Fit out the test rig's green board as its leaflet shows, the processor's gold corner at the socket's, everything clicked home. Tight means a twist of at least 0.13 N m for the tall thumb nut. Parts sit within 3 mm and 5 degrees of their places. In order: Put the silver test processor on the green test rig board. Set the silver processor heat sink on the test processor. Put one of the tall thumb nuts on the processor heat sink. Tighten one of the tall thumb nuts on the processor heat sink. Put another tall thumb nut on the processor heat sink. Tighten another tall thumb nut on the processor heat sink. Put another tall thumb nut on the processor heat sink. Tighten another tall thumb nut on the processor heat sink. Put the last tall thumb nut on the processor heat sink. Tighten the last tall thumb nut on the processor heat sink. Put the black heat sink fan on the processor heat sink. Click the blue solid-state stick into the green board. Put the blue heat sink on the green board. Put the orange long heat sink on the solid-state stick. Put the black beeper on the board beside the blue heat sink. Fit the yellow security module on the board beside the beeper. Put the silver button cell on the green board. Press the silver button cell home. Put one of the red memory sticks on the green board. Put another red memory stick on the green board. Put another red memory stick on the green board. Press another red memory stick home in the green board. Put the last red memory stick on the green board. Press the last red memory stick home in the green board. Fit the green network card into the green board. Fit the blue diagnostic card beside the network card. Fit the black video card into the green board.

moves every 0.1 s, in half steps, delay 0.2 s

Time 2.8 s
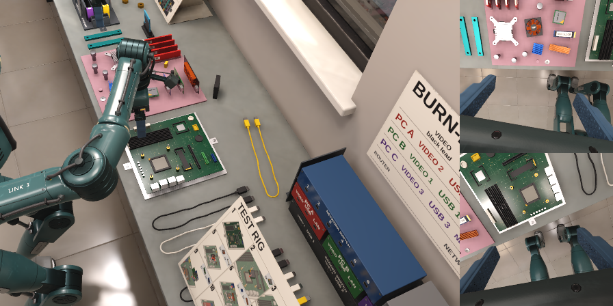C553 R470731445499600500522500403110e458686371 L433713526500600500522500402110e358668532

hold
B505500501
B518501504
B535502507
B547504509
B550504510
B543503509
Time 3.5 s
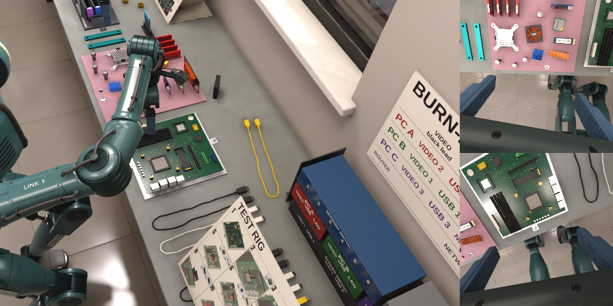C553 R478730449499600500524500403110e465686374 L440713530501600500523500403110e363668533

B529502506
B512501502
hold
hold
hold
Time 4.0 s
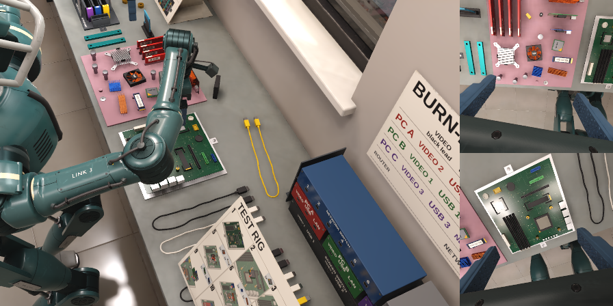C553 R493731456499600500526500403110e484686382 L453714537500600500525500403110e378668539

hold
hold
hold
R506494472
R514486443500500497500
R520480421502500496500
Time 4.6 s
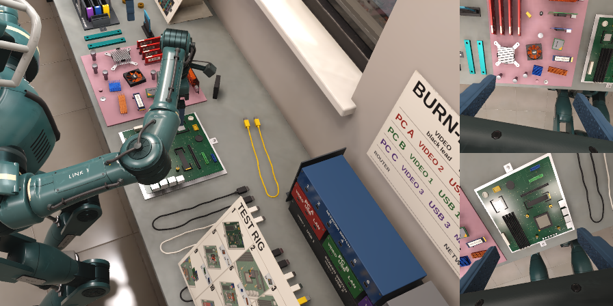C553 R492731456499600500526500403110e483686382 L452713536500600500525500403110e377668539

R520478411501502494500
R524476400e502490405
R526474391499500496500e496490397
R527472382501500494500e489494392
R527470378501502494500e481498391
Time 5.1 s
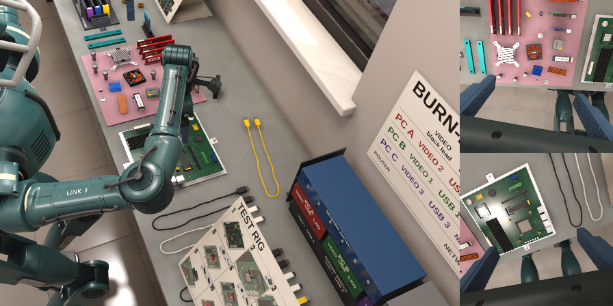C553 R497726436503600501525500403110e486684362 L452713536500600500525500403110e378668539

R529468374501502494500e474504391
R532468371501502494500e467506396
R532470369501502494500e460506400
R530470370499500496500e448492407
R530468373499500496500e445494416
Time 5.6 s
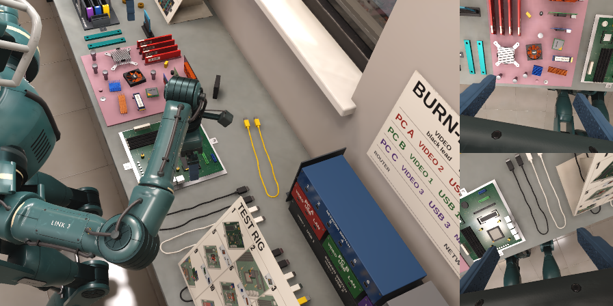C553 R505718404508600503524501403110e480685333 L452713536500600500525500403110e378668539

R528468377501502494500
R526472381501502494500
R526472386499502496500
R526474396499502496500
R523476406499502496500
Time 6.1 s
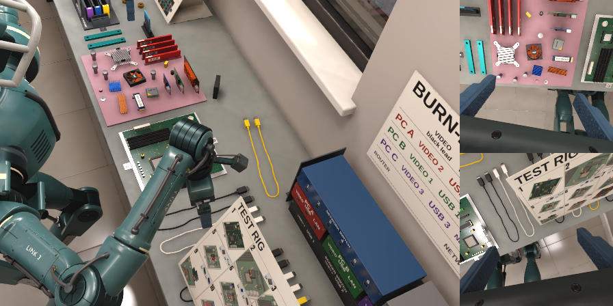C553 R513710371513599504523501403110e467686312 L452713536500600500525500403110e378668539

R520480418499500496500
R516484432500500497500e476502478
R508492461
R502496486
hold
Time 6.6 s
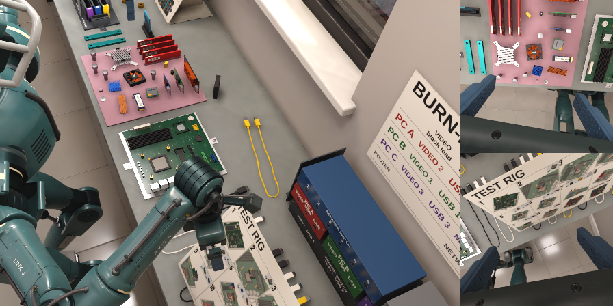C553 R519704348516599504523501403110e460689304 L452713536500600500525500403110e378668539

R501500502
hold
L498500501
L495502506500498500500
L489506516499494498500
L484510522498492497500e479512506
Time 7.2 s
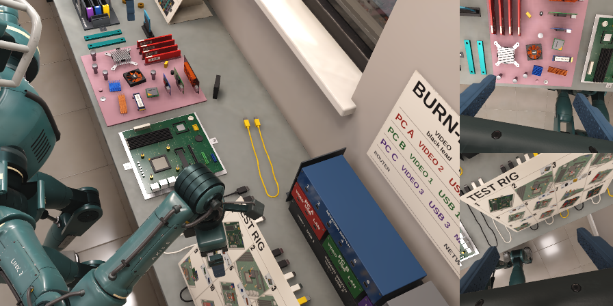C553 R519704346517599504523500403110e459688304 L452713536500600500525500403110e378668539

L480514526498490497500e474516505
L476518531498488497500e471522508
L473524534496486495500e467530510
L471530535494484495500e463536511
L471540531494484495500e464544513
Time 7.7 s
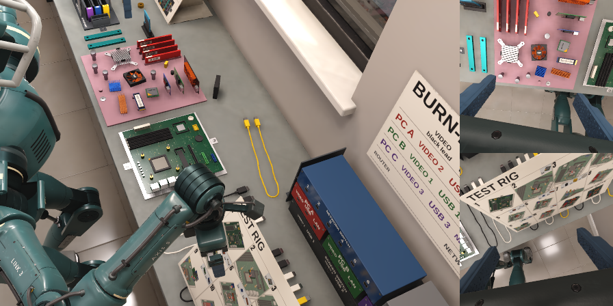C553 R519704346516599504523500403110e460688304 L448716542503600498532497405110e372672541

L475548527492486496500e468552515
L480554520492488496500e475558514
L487560513489490496500e483560514
L496564501488494497500e488566514
L505566491488498497500e498568514
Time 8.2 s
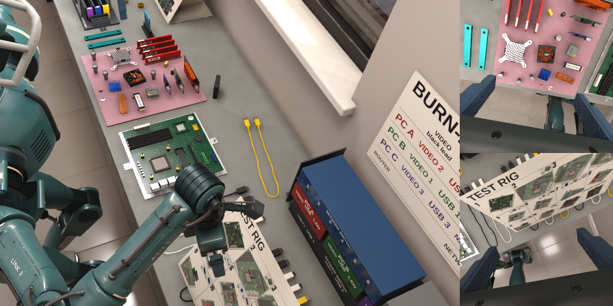C553 R519704346516599504523500403110e459688304 L441727550508599492544489411110e363685544

L518568481490500497500e508572514
L526566472492502499500e518566514
L533564464493504501500
L536560459494506502500e540556512
L540556456496506505500e547554509
